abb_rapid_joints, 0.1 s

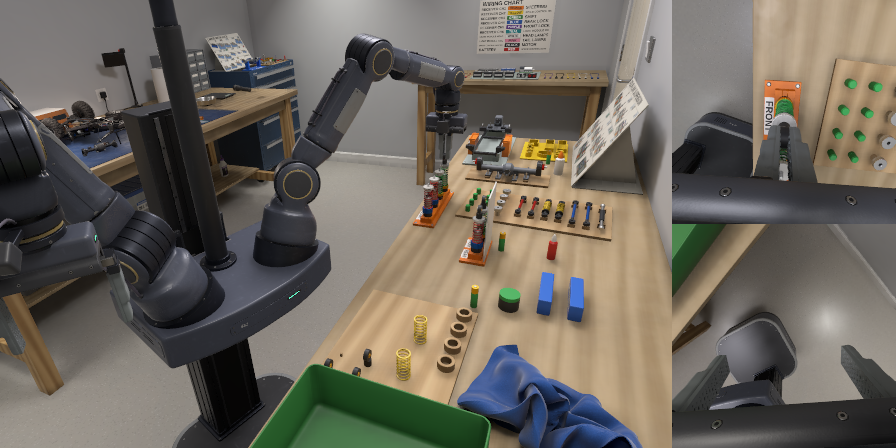R joints -26 -12 -34 100 -26 87 16, 310 -378 255, 0 1 -100, -39 -92 -1, 110. L joints 51 22 -35 69 10 73 23, 175 697 141, 0 0 -100, 96 28 0, 7. Torso joints 504. Base. Camera 854 -449 589, -64 62 -45, 72 69 -7
T_ROB_R: MoveAbsJ [-26.3,-11.6,-34.5,100.3,-26.0,86.7,15.9], vmax, fine, tool0;
T_ROB_R: g_MoveTo 110.0;
T_ROB_L: MoveAbsJ [51.1,21.7,-34.8,69.1,9.8,72.7,23.4], vmax, fine, tool0;
T_ROB_L: g_MoveTo 6.8;
Set_torso [504.1];
Set_base [0.0,0.0,0.0];

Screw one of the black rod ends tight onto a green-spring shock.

T_ROB_L: MoveAbsJ [53.9,21.0,-30.2,69.2,7.6,72.4,0.0], vmax, fine, tool0;
T_ROB_L: g_MoveTo 0.0;
Set_base [-0.1,0.1,0.0];
